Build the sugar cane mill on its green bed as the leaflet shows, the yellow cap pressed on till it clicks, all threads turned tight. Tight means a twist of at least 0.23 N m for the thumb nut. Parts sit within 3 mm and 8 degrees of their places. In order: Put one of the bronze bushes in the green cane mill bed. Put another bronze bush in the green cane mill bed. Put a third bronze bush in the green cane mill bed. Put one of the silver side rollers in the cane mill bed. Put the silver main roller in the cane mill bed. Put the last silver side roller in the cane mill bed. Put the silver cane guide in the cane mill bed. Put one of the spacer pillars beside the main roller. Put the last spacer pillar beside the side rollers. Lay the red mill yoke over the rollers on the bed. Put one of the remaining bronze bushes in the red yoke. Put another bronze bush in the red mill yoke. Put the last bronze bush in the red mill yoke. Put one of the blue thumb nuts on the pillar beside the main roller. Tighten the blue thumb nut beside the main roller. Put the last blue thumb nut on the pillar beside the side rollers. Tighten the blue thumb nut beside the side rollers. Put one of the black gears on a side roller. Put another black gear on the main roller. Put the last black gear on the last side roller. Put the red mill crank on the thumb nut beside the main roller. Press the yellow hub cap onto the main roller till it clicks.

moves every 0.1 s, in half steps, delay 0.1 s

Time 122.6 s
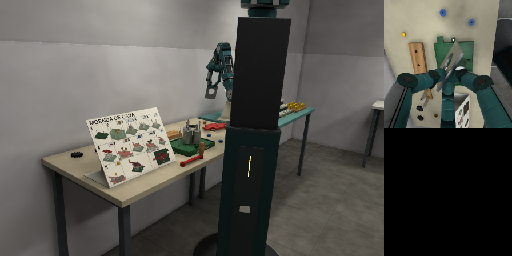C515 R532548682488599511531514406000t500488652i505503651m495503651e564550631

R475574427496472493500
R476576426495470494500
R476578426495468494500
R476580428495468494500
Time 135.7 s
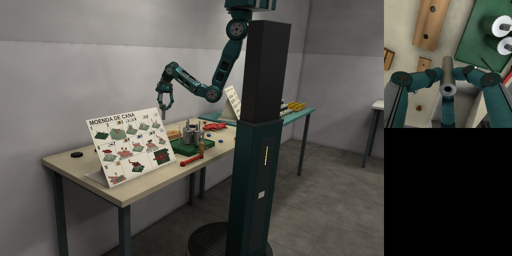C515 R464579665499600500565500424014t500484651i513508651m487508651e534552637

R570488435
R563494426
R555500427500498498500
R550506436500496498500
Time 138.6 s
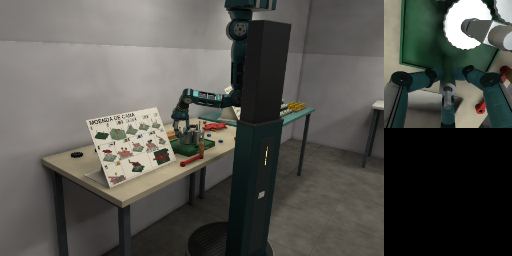C515 R489613641501600500561499421014t500484651i513508651m487508651e565555632

Ri467480473m533478471
Ri467480473m533478471
R500502500i468480473m533478471
Ri468480473m533478471
Rt500515493i482489489m519488488
Rt500499500i499500500m501500500
R500500500i501500500m499500500
Rt500499500i501501500m499501500
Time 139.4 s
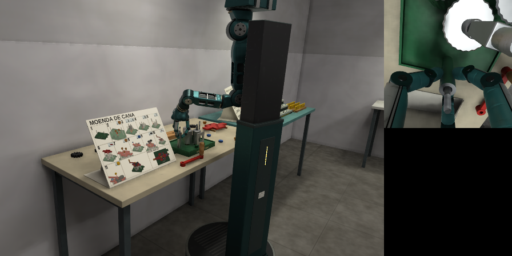C515 R489613641501600500561500421017t500482651i514508652m486508652e565555632

Rt500499499i501501499m499501499
Rt500498499i502501499m498501499
R500492500t500493500i507504500m493504500
R499478504t500493501i507504501
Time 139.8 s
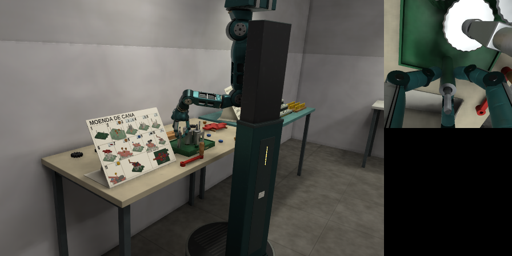C515 R489614641501600500561499421021t500481651i516509651m484509652e565555632

R497460508498498498500t500496501m495503501
R494440513498496498500
R481426520498494498500t500499501
R462418527499492496500
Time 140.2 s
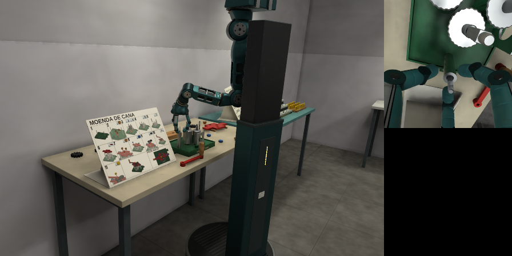C515 R488603643502600499563498422035t500474652i522513652m478513652e564555632

R441424530499488494500
R425438530499486496500
R411454530499486496500
R401470526499484496500
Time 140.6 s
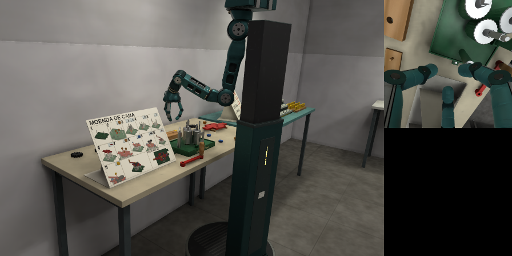C515 R475589649505600498569495428036t500473653i523513652m478513652e548554632

R397484514498482498500
R397496497500480500500
R399508484500476500500
R401520472500474502500
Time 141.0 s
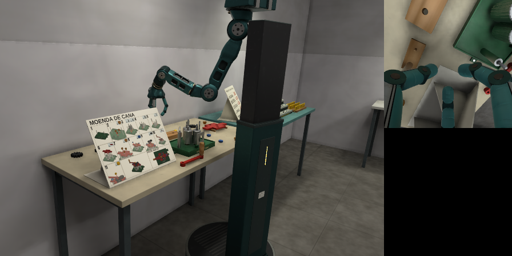C515 R453586651508600498578493438036t500473653i523513652m478513652e527549635

R406532464501472504500
R413544461501472506500
R418556464501472510500
R426568469500472512500
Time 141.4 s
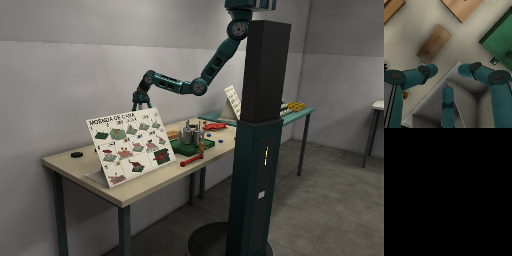C515 R436592645507600500588494453036t500474653i523513652m478513652e513542634

R441574475499476510500
R464576487499484508500
R483568493499492506500
R497556495499496504500
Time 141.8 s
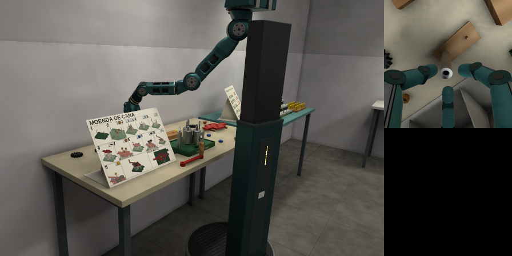C515 R423609640502600501595498469036t500474653i523513652m477513652e503535633

R500540498
R502528498
R502516500
hold
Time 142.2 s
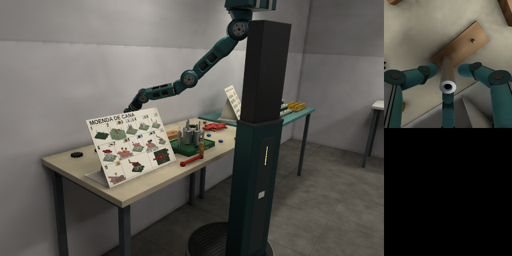C515 R422616640501600500596499470036t500474653i523513652m477513652e499532633

hold
hold
Rt500503500i499499500m502499500
Rt500509500i494496500m507496500
Rt500512500i491495500m510494500
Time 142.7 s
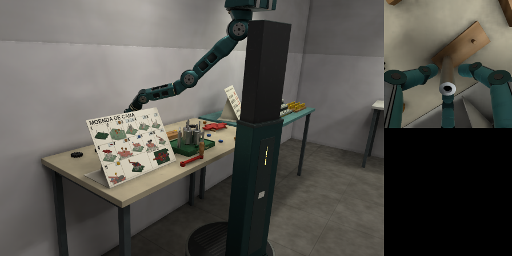C515 R422617640500600500595500470033t500475653i522513652m478512652e499532633

Rt500505500i491495500m509495500
Ri496498500m505497500
Rt500507497i494497497m507496496
Rt500519491i481489488m520488487
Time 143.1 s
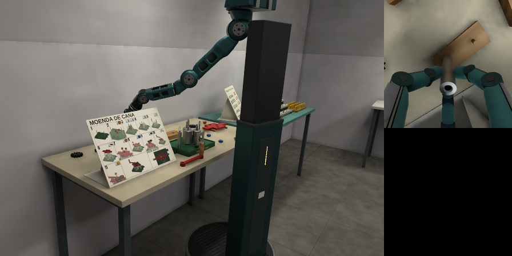C515 R422617640500600500595500470019t500482653i515509653m485509654e499532633

Rt500527484i471483477m530482476
R498500500t500527483i470482476m531482475
R498498500t500521488i476486483m525485482
R500490500t500518490i479487486m522487485
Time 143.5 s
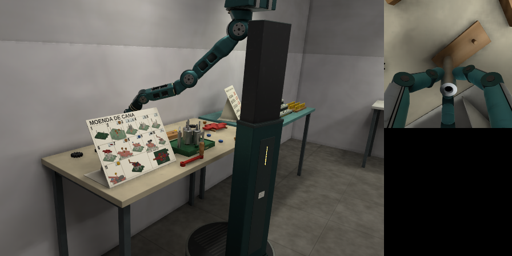C515 R422617640500600500595500470014t500485652i514508651m487508652e499532633

R500482500t500519490m523486484
R500464500i478487486m523486484
R504446503500502500500
R514430514498510500500t500522487i475485482m526484481
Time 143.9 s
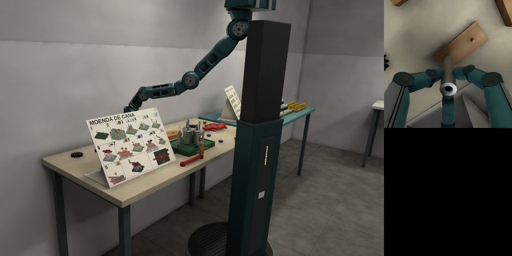C515 R422613640500600500595500470015t500485652i514508651m486508652e501534633

R528422530500518500500t500524485i473484479m528483478
R542428544500528500500t500526484i470482477m531481475
R551438556500534500500i470482477
R557448565500536498500t500527483i470482476m531481474
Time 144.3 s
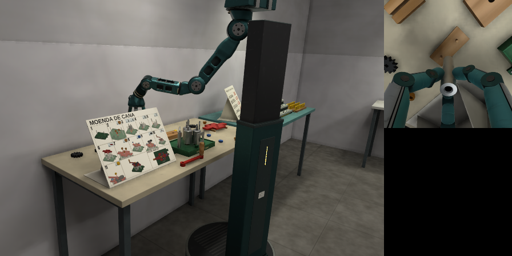C515 R429597647499600500590500456014t500485652i514508651m487508652e510540634

R559456567500536498500i470482476m531481474
R561462567500538498500
R563464568500538498500
R568468564500538498500
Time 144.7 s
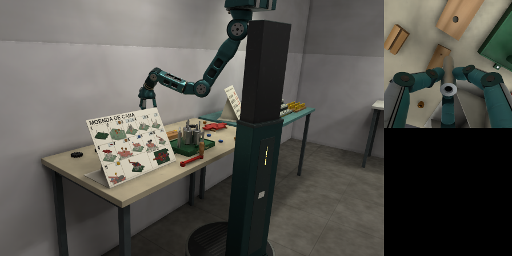C515 R441587661499600500575500434014t500485652i514508651m487508652e517545638

R570470561500538498500
R575470555500538498500
R580472550500536498500
R585476542500536498500
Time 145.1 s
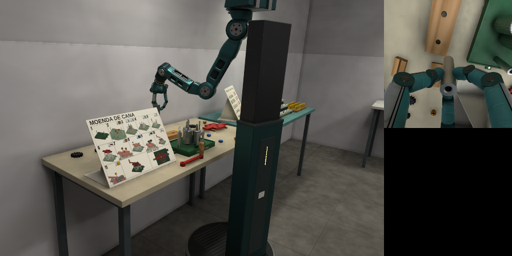C515 R456581673500600499554500416014t500485652i514508651m487508652e524548641

R588480535500538498500
R593484525500538498500
R596486518500538498500
R600490510500538498500
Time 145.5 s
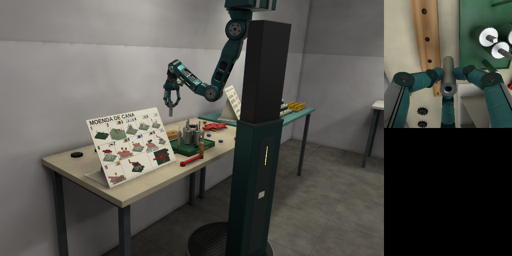C515 R475577679499600499530500405014t500485652i514508651m487508652e533551641

R599494502500538498500
R599498498500536498500
R596498496500536498500
R590498495500538498500i470481476m531481474
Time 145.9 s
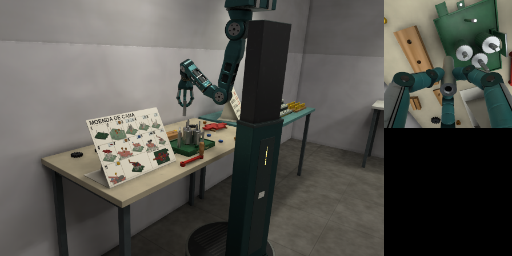C515 R496576680499600499503499400014t500485652i514508651m487508652e545554638

R584500494500538498500i470481476m531481474
R575504497500534498500i470481476m531481474
R561506497500528498500i470481476m531480474
R541510498500520498500i470481476m531480474
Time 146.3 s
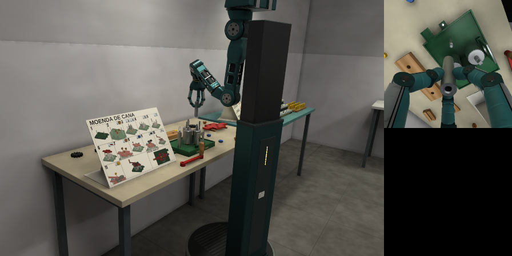C515 R513576679499600500477500403014t500485652i514508651m487508652e555555633

R522512499500512498500i470481476m531480474
R510508499i470481476m531480474
Ri470481476m531480474
R500500500i470481476m531480474
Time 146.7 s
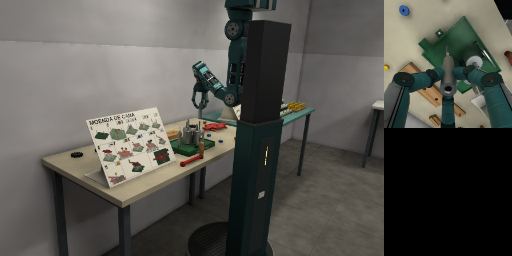C515 R518578679500600500470500405014t500485652i514508651m487508652e559555630

Ri470481476m531480474
R500500500i470481476m531480474
R500510502i470481476m531480474
R500520502502500500500i470481476m531480474
R500524502i470481476m531480474
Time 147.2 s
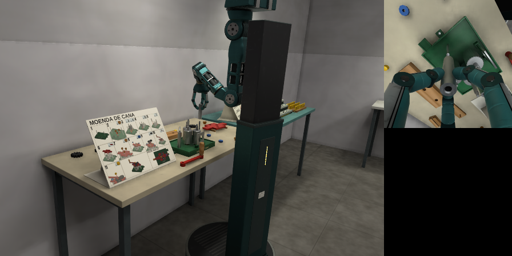C515 R518579679500600500470500405014t500485652i514508651m487508652e559555630

R500524502i470481476m531480474
R500528500i470481476m531480474
R500532498i470481476m531480474
R500544500i470481476m531480474
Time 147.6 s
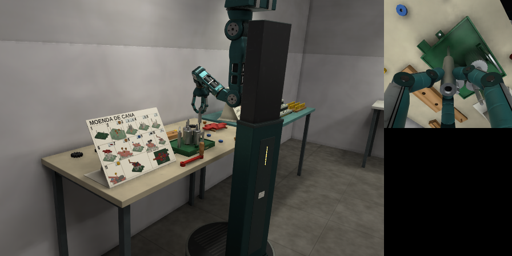C515 R518586679500600501470501405014t500485652i514508651m487508652e562555628

R500556500i470481476m531480474
R502566500i470481476m531480474
R502568500i470481476m531480474
R500568500i470481476m531480474
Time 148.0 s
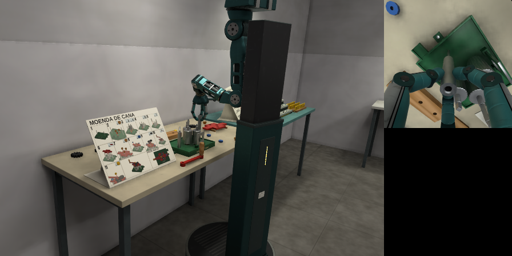C515 R518599679500600500470500405014t500485652i514508651m487508652e565554626

R500562498i470481476m531480474
R500550500i470481476m531480474
R500536500i470481476m531480474
R500522500i470481476m531480474
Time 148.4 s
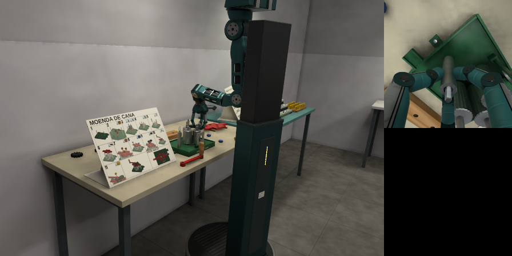C515 R518611679500600501470501405014t500485652i514508651m487508652e567554625

R500512500i470481476m531480474
R500504500i470481476m531480474
Ri470481476m531480474
Ri470481476m531480474
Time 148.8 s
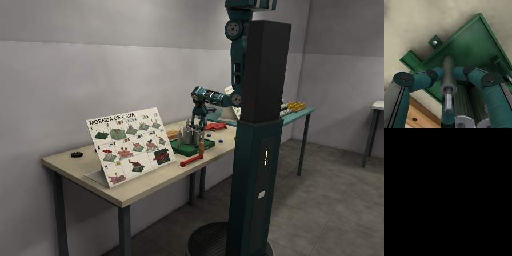C515 R518613679500600501470501405014t500485652i514508651m487508652e567554625

Ri470481476m531480474
R500502500t500521488i477485483m524484482
Rt500507497i491494496m509494496
R500500500t500499500i500500501m499500500
Rt500499500i501500500
Rt500499499i501501499m499501499
Rt500498499i501501499m499501499
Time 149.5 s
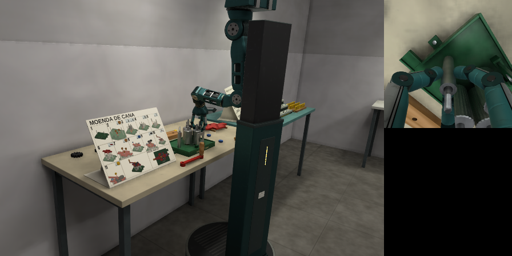C515 R518613679500600501470501405018t500483652i516509652m485509653e567554625

R500498500t500494500i505503500m495503500
R500484500t500488500i511507500m489506500
R502470500t500485501i515508501m486508501
R504456503500506500500t500483501i516509501m485509501
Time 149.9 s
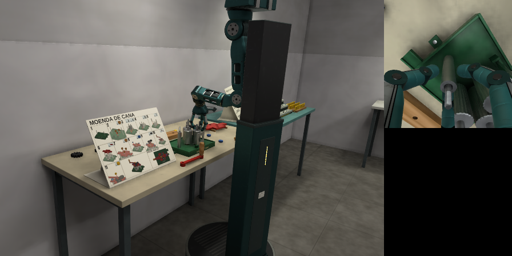C515 R518611679500600501470501405036t500473652i523513652m477513652e567554625

R505446507500514498500t500483500i516509500m485509500
R506448513498524498500t500482500i516509500m484509500
R512460518498530500500t500483500i516509500m484509500
R513472520498534500500t500483500i516509500m484509500
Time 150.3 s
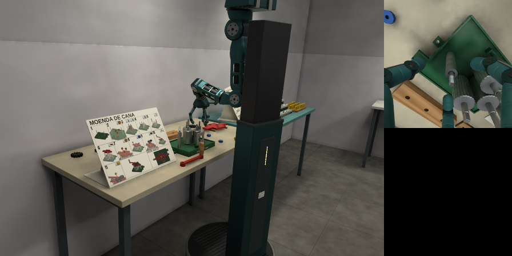C515 R519601681500600500458501409081t500451653i543525653m459524653e565554626

R515478520498536498500t500483500i516509500m484509500
R515486522498538498500t500482500i516509500m484509500
R515492524500536498500t500482500i515509500m484509500
R514498528500536500500t500486499i512507499m487508499
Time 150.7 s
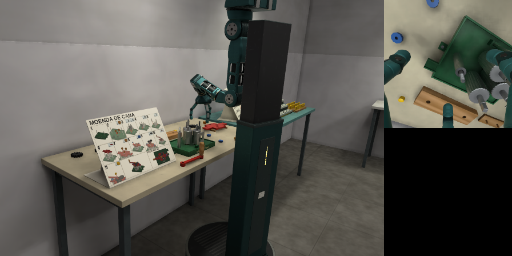C515 R522597685501600499436500424127t500428653i563536653m438536653e559555630

R512504528500536500500t500493500
R510508530500536500500t500497500
R510512530500536500500
R510518532502534500500
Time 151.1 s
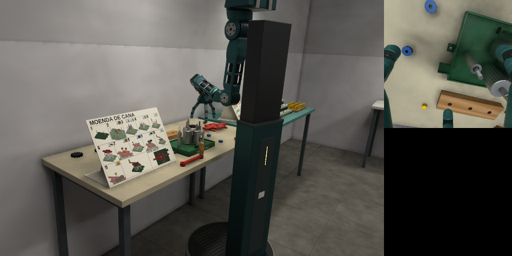C515 R525598692500600499418500443148t500417653i572542652m428541652e555555634

R510522532502534502500
R510526532502536502500
R509528534502536502500
R507528533502536502500
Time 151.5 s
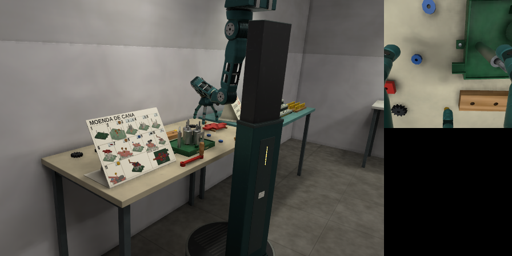C515 R527603698499600500406499467148t500417653i572542652m428541652e551554640

R509530534502536502500
R509530534504536503500
R507534535506536503500i494496503
R505536535506538501500i487493507
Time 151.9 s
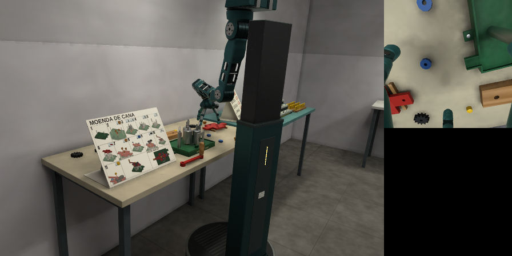C515 R529608705496600500400496492148t500417653i585549645m428541652e548553647

R503538537508538497500i480488511
R503532535507536497500i490494505
R506522531504536499500i499499500
R508516525504534501500i502501499
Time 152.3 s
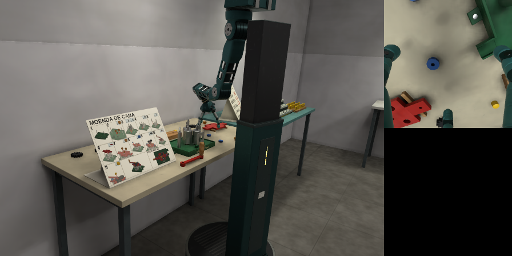C515 R530615713496600503402496519147t500417653i570540654m428541652e545551655

R507512521502530500500
R504508517502522500500
R500504512500514500500
R499502506500506500500
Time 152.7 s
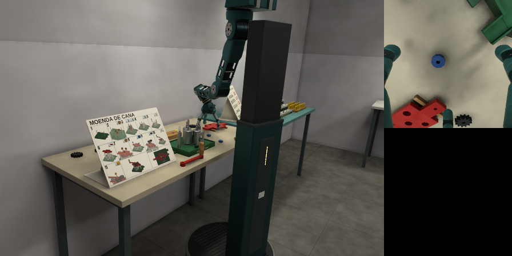C515 R531618717497600505407495538148t500417653i571541653m428541652e544548661

R500500502500502500500
hold
hold
B499500500
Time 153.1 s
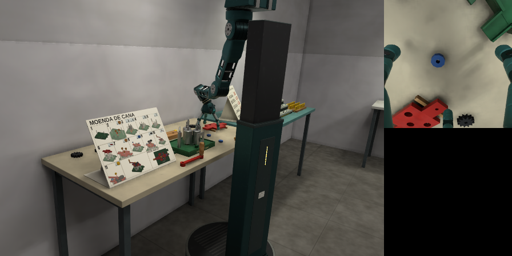C515 R531618717497600505408495539148t500417653i571541653m428541652e543548662

B493500500
B481500500
B467500500
B454500500
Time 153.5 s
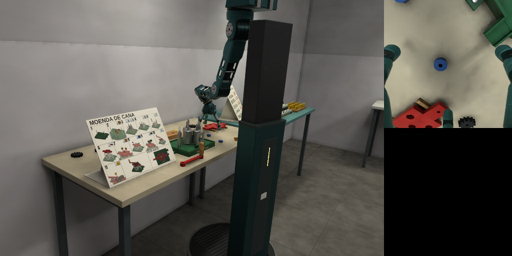C515 R532618716497600504408496539148t500417653i571541653m428541652e546548660

B445500500
B439500499
B437500499
B439500500
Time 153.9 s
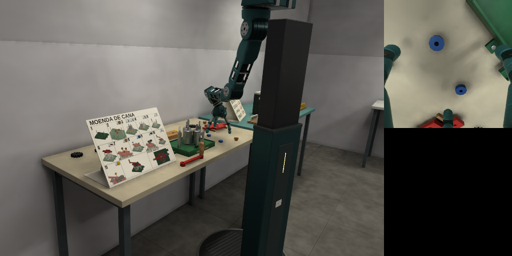C515 R550618695497600505408495539148t500417653i571541653m428541652e560548643

B445500500
B453500500
B464500500
B477500500
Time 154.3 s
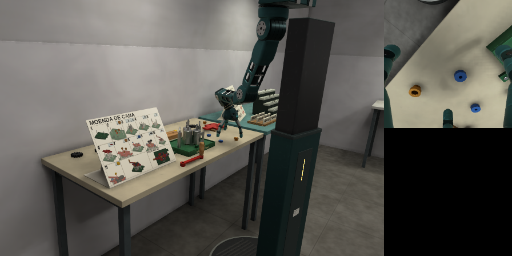C515 R564617677497600505408495539148t500417653i571541653m428541652e575548624

B491500499
B499500493
B501500482
B501500468
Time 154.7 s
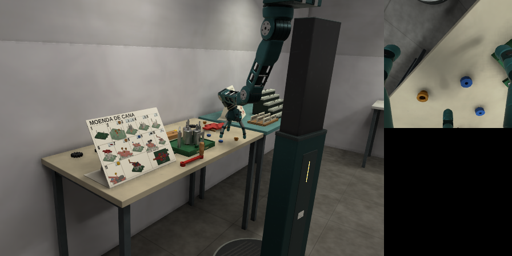C515 R567618675497600505409495540148t500417653i571541653m428541652e579548620

R504498498 B501500456
B500500446
B499500437
R502500502 B500500430
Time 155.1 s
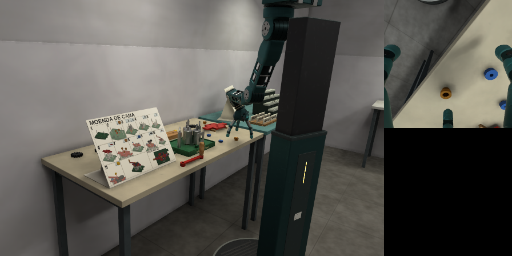C515 R582618679498600505415495552148t500417653i571541653m428541652e584548623

R500502502500502500500 B500500425
B500500422
B500500421
B500500423
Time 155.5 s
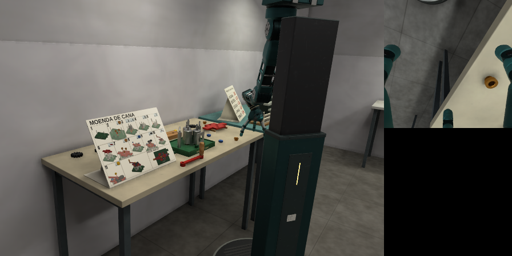C515 R606618682499600506429495571148t500417653i571541653m428541652e596548626

B500500427
B500500432
B500500440
B500500449
